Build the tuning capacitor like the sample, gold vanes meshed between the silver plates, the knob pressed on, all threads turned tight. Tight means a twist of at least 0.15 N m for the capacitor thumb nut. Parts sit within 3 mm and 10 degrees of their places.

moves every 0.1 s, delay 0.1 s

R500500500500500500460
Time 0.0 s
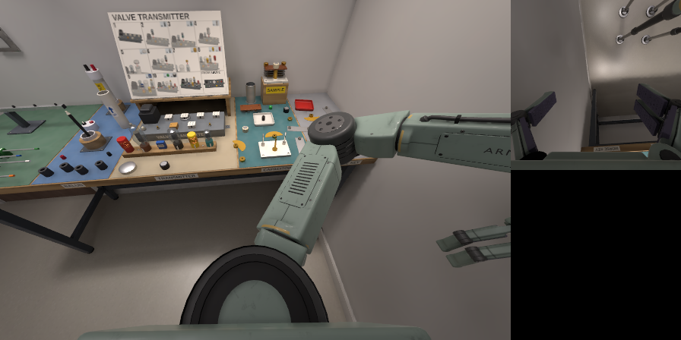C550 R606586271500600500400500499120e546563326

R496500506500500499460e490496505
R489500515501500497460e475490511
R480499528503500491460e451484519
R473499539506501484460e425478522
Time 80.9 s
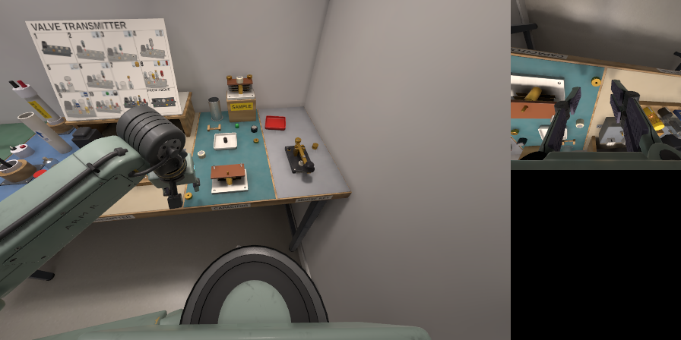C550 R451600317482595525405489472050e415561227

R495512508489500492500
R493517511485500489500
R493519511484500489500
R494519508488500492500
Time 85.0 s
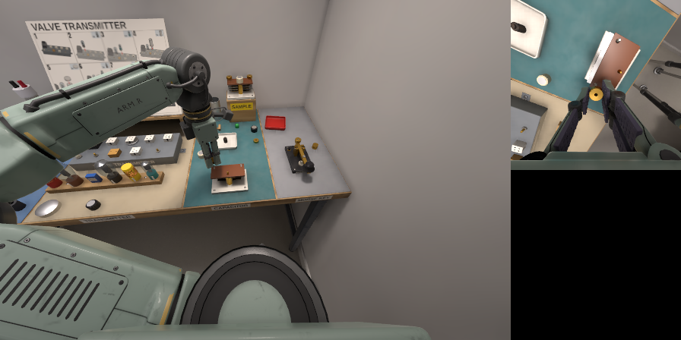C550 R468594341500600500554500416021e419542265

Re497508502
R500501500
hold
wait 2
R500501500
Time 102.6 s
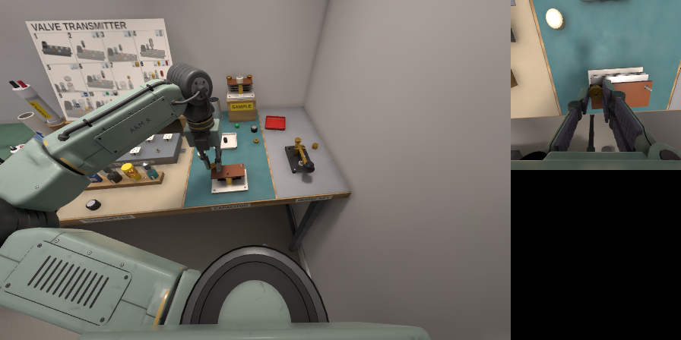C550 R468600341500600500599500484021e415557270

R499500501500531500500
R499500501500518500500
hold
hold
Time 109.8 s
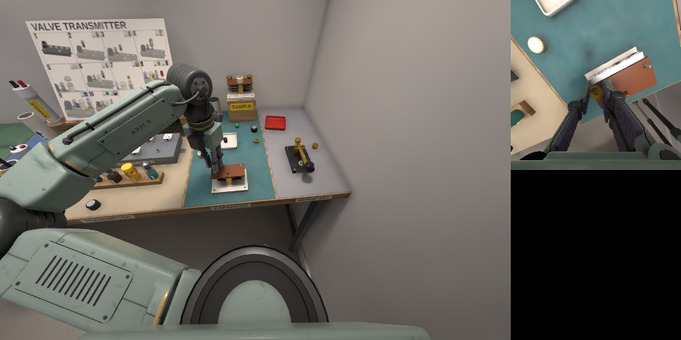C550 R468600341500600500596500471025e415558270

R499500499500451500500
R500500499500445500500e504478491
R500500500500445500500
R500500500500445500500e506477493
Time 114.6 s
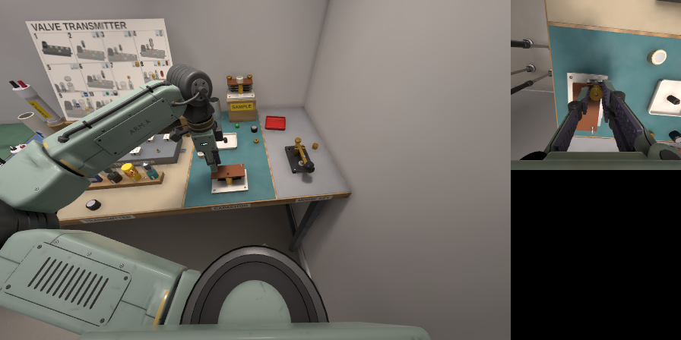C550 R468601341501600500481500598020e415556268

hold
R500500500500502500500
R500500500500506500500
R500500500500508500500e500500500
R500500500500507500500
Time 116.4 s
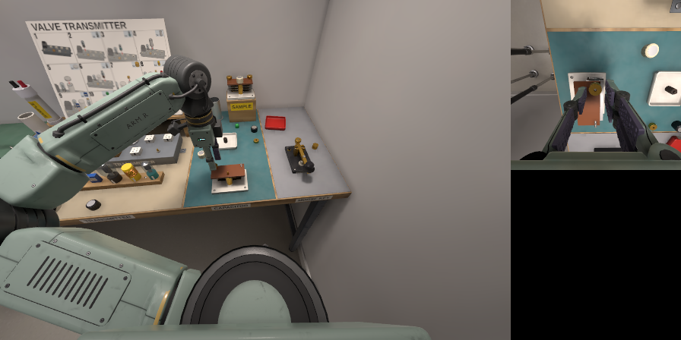C550 R469594343500600503489497599035e417553270

R526481533516496503500e510482516
R531489540520496503500e510488519
R534495543518496501500e513492527
R536498543513496498500e515496533
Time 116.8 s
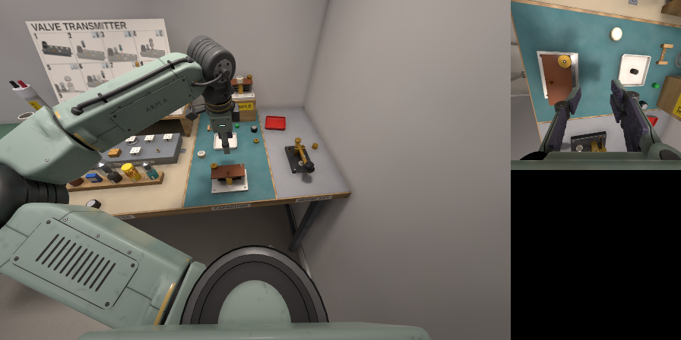C550 R482589359495596527484472595050e422547280

R535502542508496496500e517499536
R534506542504496495500e519502538
R532514539503497495500e520506537
R527521533502497496500e517509531
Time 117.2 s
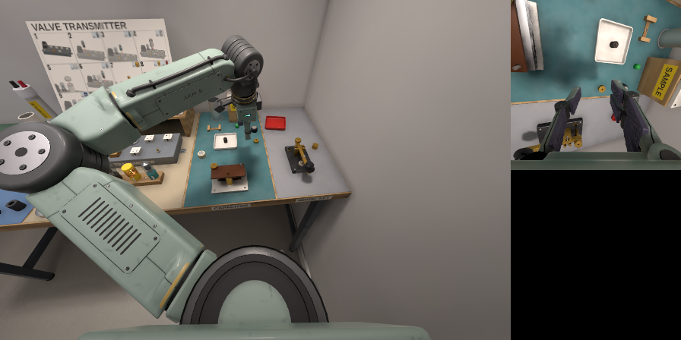C550 R496591376499594534477467591050e430547296

R518524522501497497500
R510522512501498499500
R503516505501499499500
R501509501501499499500
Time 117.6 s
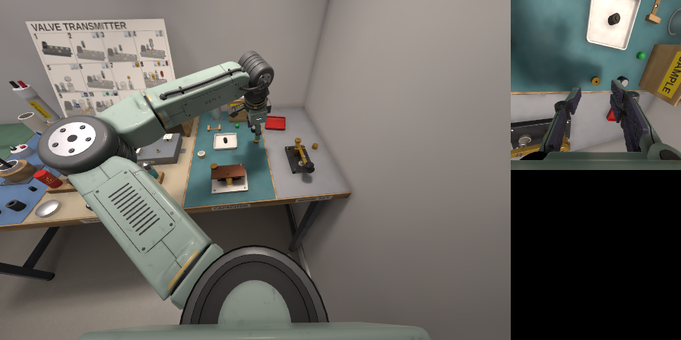C550 R502600383500594535473466590050e433551302

R500505500
hold
hold
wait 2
R500505505492500500488
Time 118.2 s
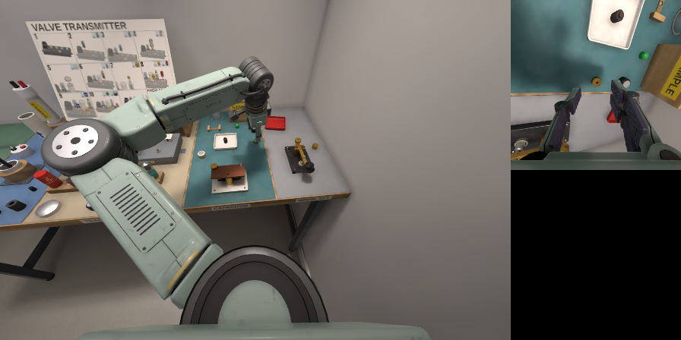C550 R502601383500593536473466590050e433552302

R500511510485500501500
R501515514480500501500
R501517515478500500500e531507532
R501518511483500500500
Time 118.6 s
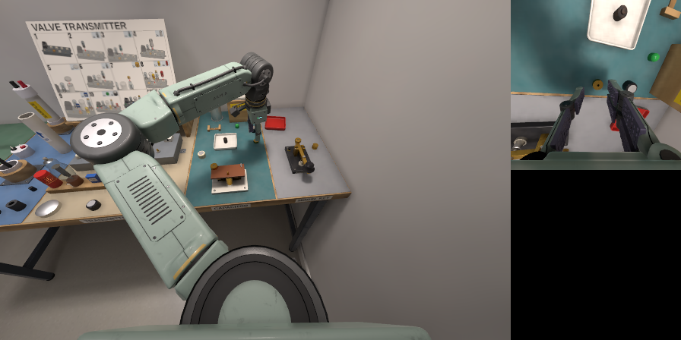C550 R502606387500599513473487595038e443555314

R501518506491500500500
R500516502496500500500
R500514501
R500511500
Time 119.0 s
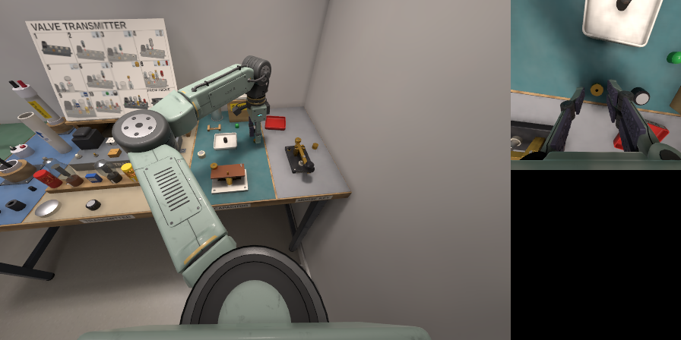C550 R502613389500600499473501596038e447559318

R500506500
R499502500
R500501500
hold
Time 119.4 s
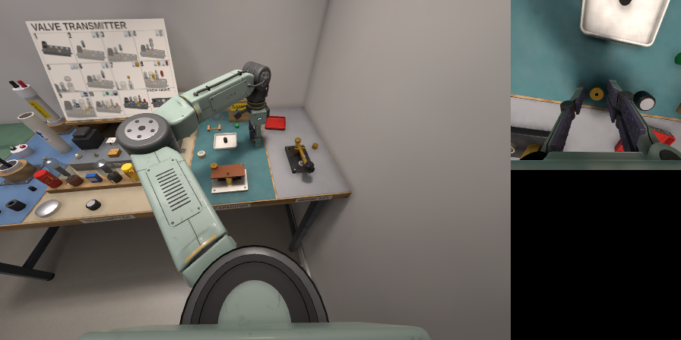C550 R502615389500600500473500596038e447560318

hold
R500500500500500500462
hold
hold
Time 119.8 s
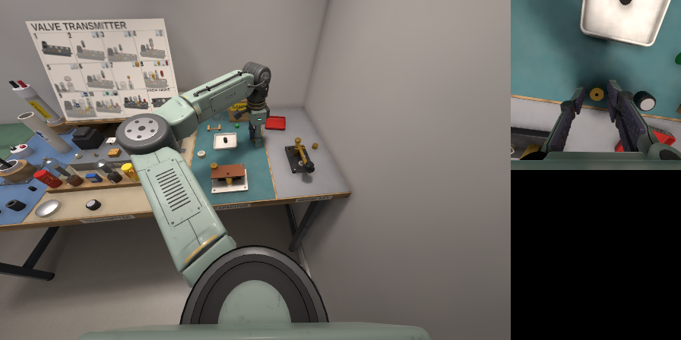C550 R502615389500600500473500596032e447560318

hold
hold
hold
hold
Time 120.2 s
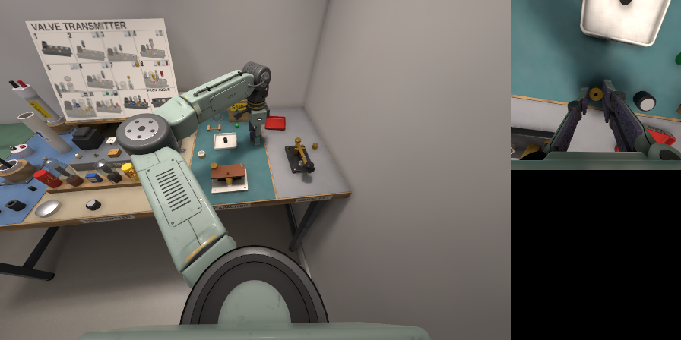C550 R502615389500600500473500596021e447560318

hold
hold
hold
R500490500
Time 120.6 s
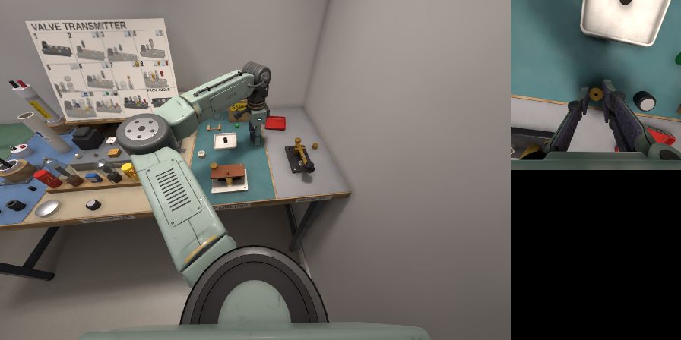C550 R502615389500600500473500596021e447560318

R500481500501498500500e501489498
R500475500502487500500e501483496
R499475499503474500500e500481494
R498475496505464499500e494481488
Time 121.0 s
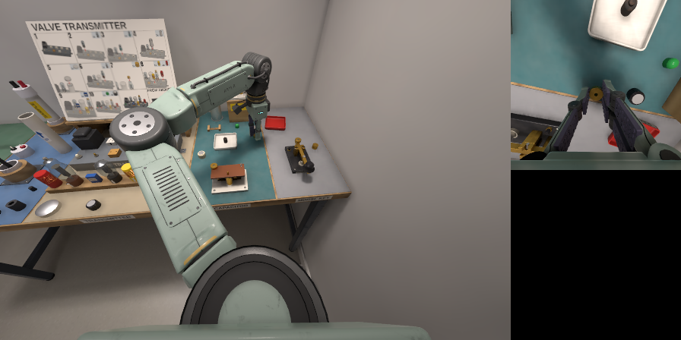C550 R502606389500600503455498589021e447554317

R498475493509460497500e488480482
R497475489512458495500e483480477
R496478486512458494500e479492477
R495481482512458492500e477499476
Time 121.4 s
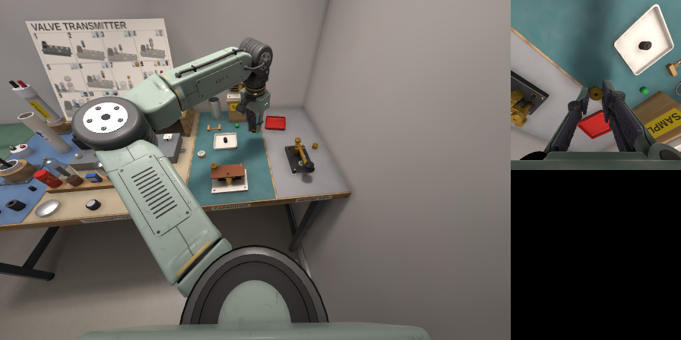C550 R501596385500598518412491547021e440547308

R494485480511459490500e478498474
R493488477509458489500e479505477
R493491475507458488500
R493495474503458487500
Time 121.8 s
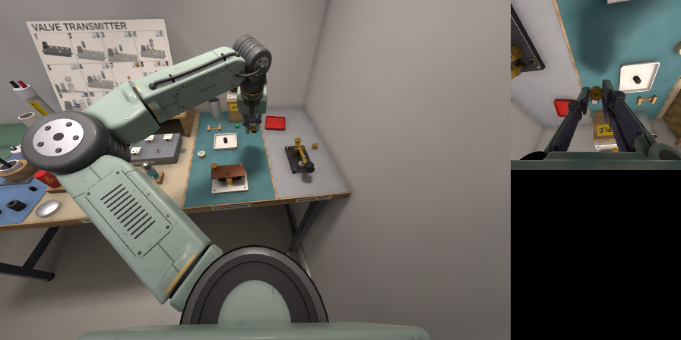C550 R498591375499595533401503487021e431548298

R492497473498459487500
R492498472494458487500e494491484
R492500473491458488500e497488486
R493501473489458489500e499488489
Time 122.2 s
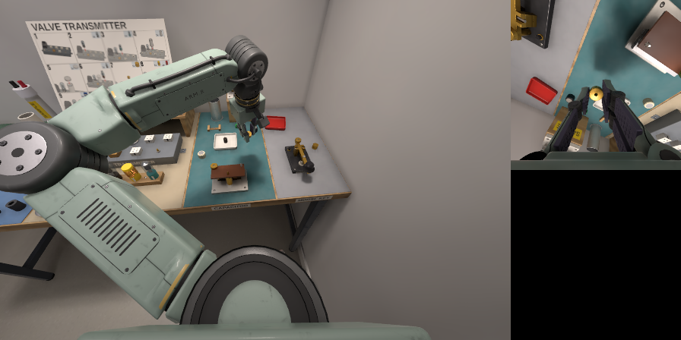C550 R495590364498597526429517432021e428545290

R493501473488459491500e497500495
R493502472487458493500e496506498
R493503473488458494500e497500494
R493504474490459496500e497491486
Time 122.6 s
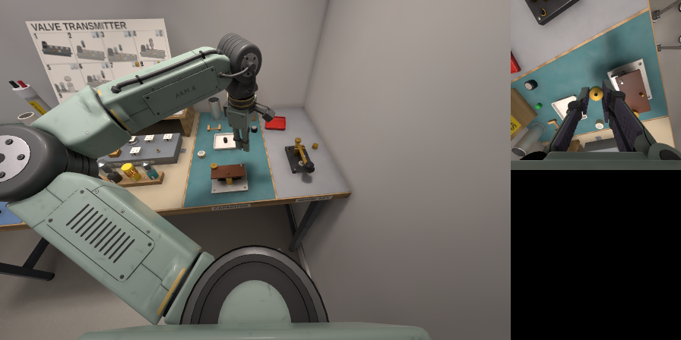C550 R492590352499600508483508402021e426544287

R493505475492460497500e497488483
R495508482495468498500e497491485
R497510489497477499500
R498509495499489500500
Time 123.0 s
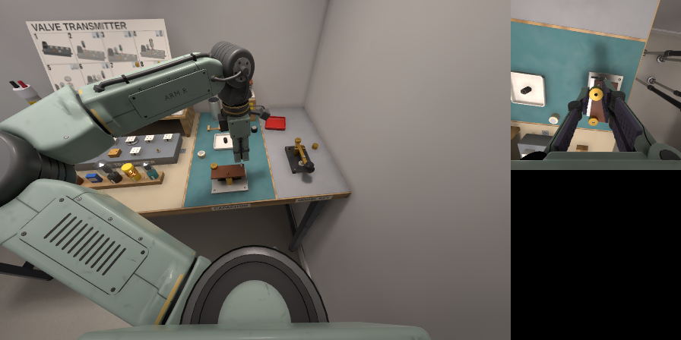C550 R490594344500600500530500405021e425541281

R499507498
hold
R500501501500500500500
hold
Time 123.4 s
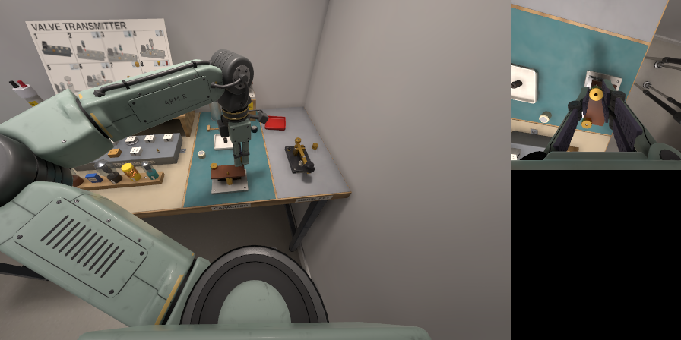C550 R489596343500600500533500406021e425541281

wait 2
R500501500
R501503500
R501504500
R500505500
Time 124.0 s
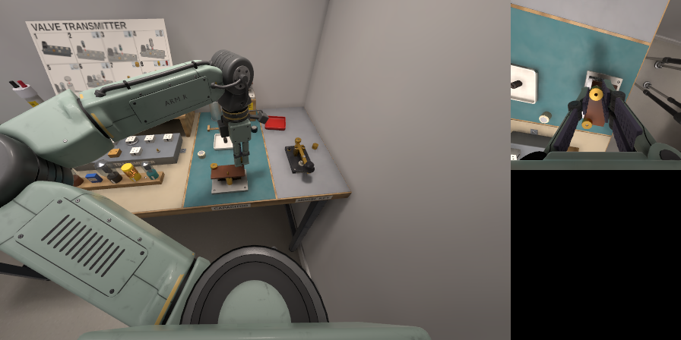C550 R490596344500600500533500406021e425541281

R500506500
R500506500
R500505500
R500505500
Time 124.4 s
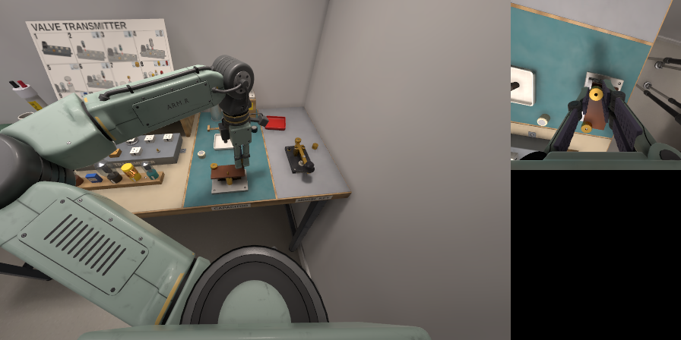C550 R490599344500600500533500406021e424543281

R500504500
hold
R499501500
hold
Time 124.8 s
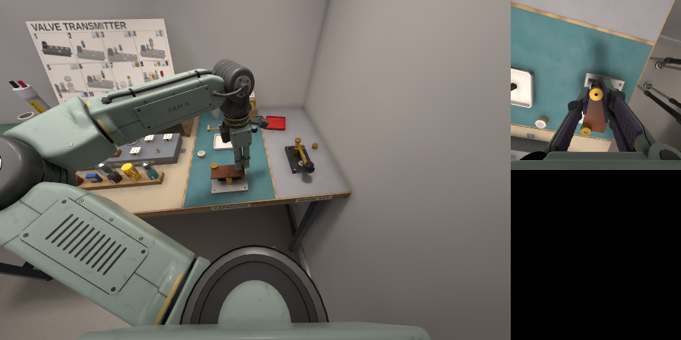C550 R490600344500600500533500406021e424543281

hold
R499501500500511500500
R499501500500524500500
R499501500500538500500e497515506
R499501500500549500500
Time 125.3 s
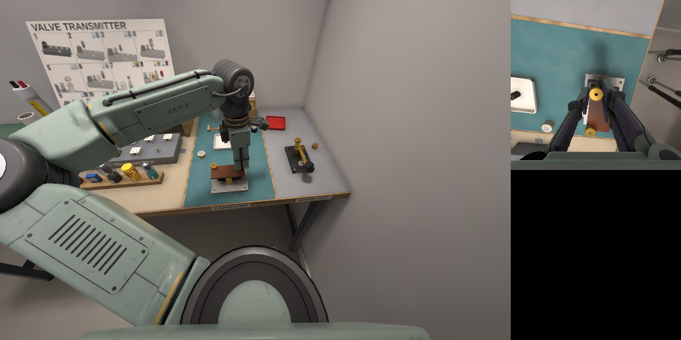C550 R490600343500600500511500401021e423547283

R499501500500555500500
R499501500500555500500e497522508
R499501500500556500500e499508503
R499501500500556500500e499502500
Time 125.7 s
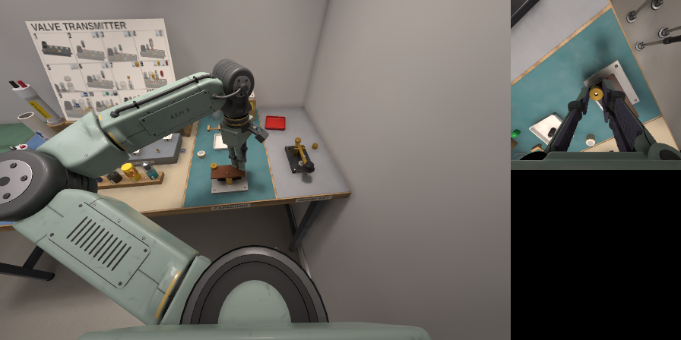C550 R490600343500600500438500422021e422554286

R499501500500556500500e499504501
R499501500500556500500e500501500
R499501500500555500500e499505501
R498501500500557500500e499499498
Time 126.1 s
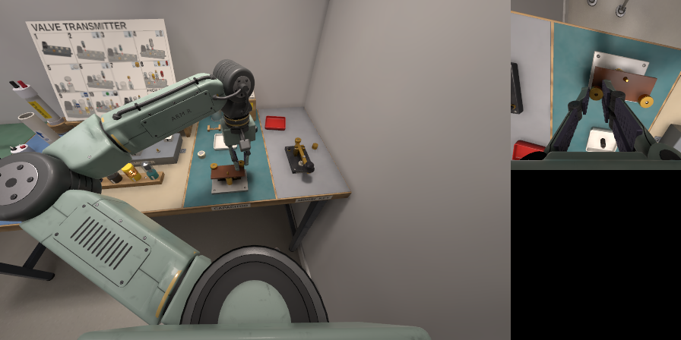C550 R490600343500600500400500491021e422555286

R498501500500556500500e499502499
R498501500500556500500e499500498
R498501500500555500500e499502499
R499501501500557500500e499498498
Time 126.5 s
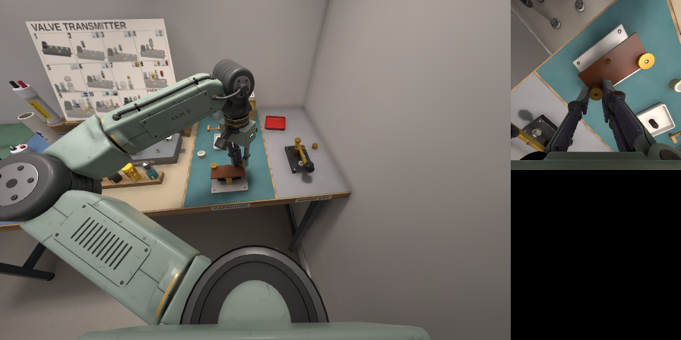C550 R490600343500600500426500567021e422555286

R498501501500555500500e500499499
R498501501501556500500e499503499
R498501501501556500500e500500499
R499501501500555500500e499504501
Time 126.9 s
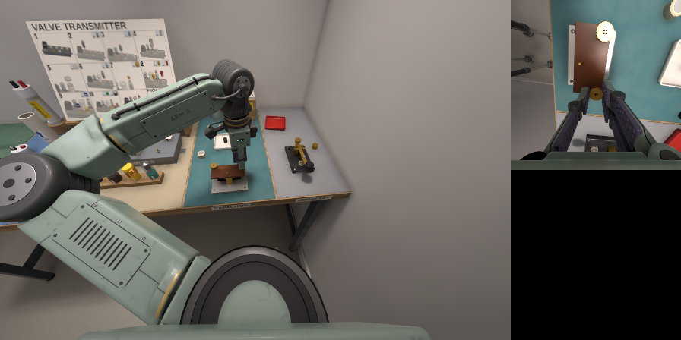C550 R490600343500600500497500600021e422555286

R499501501501556500500e500499499
R499501501501556500500e500502500
R499501501501555500500e500500499
R499501501501556500500e500502500
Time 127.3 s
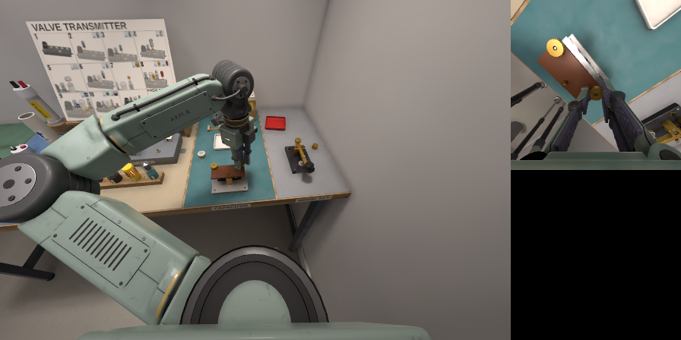C550 R490600343500600500570500571021e422555286

R499501501501555500500e499504500
R499501501500556500500e500500500
R499501501500556500500e500504502
R499501501501553500500
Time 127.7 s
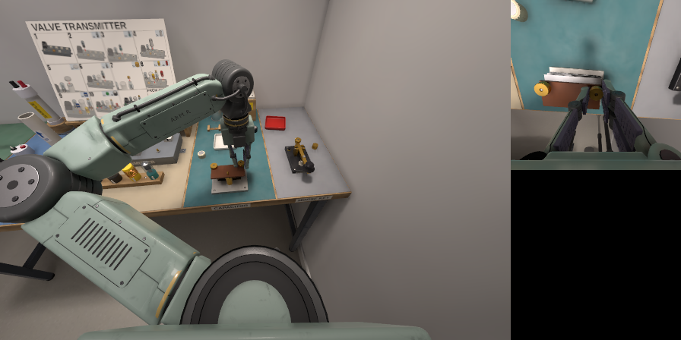C550 R490600343500600500600500498021e422556286

R499501501500544500500e499514505
R499501501500533500500
R499501501500518500500
hold
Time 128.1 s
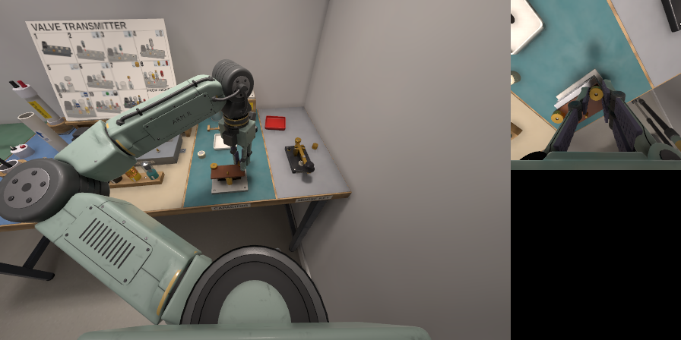C550 R490600344500600500583500444021e422561288

hold
R500500500
hold
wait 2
R499500500500489500510
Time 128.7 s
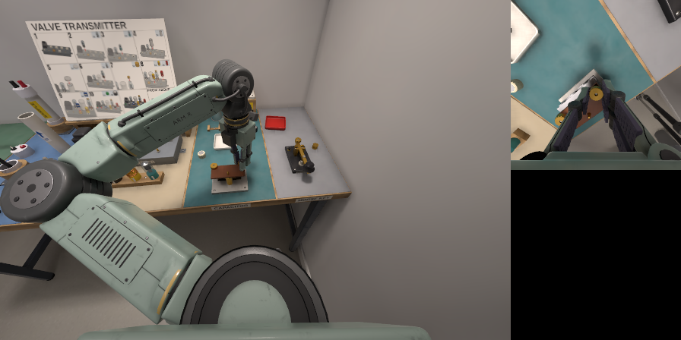C550 R490600343500600500582500442021e422561288

R499501500500476500509
R499501500500461500500e500485493
R500500500500451500500
R500499500500447500500e502477491
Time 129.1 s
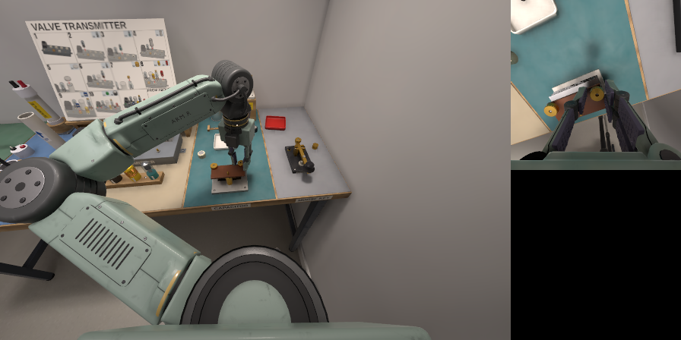C550 R489600343500600500599500490030e422556286

R500500500500445500500
R500500500500446500500e503478491
R500500500500446500500
R500499499500445500500e502487494
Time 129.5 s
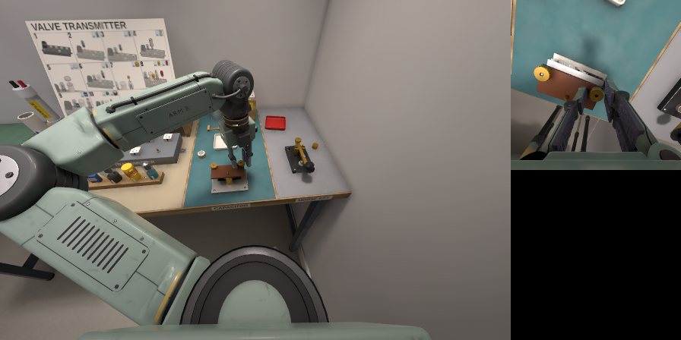C550 R489600344500600500576500565030e423547283

R500500499500445500500e501494497
R500500500500445500500e500499499
R500500500500446500500e500499500
R501500500500446500500e500501501
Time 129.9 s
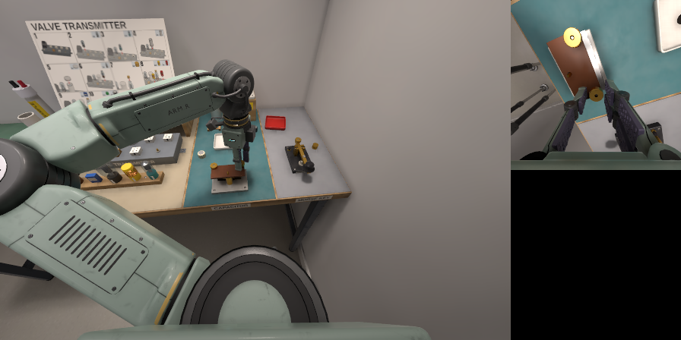C550 R489600343500600500507500600030e423545282

R500500500500444500500e500499500
R500500501500444500500e500501501
R500499501500445500500e500499500
R501500500500445500500e499505502
